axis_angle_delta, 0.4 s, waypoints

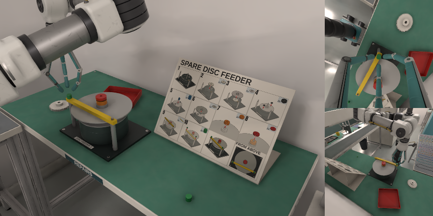R 426 56 179, 0 0 -100, 100 -5 0, 31, tips 0 -22 200, 19 11 200, -19 11 200. Base. Camera -65 -774 627, 67 53 -51, 62 -78 0

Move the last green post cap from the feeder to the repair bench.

position: -0.1 0.1 -2.9; rotation: -0.49 0.43 -0.76 0.1; gripper: 3.0; thumb: 0.0 0.2 0.0; index: -0.2 -0.1 0.0; middle: 0.2 -0.1 0.0
base: 0.0 0.0 0.0
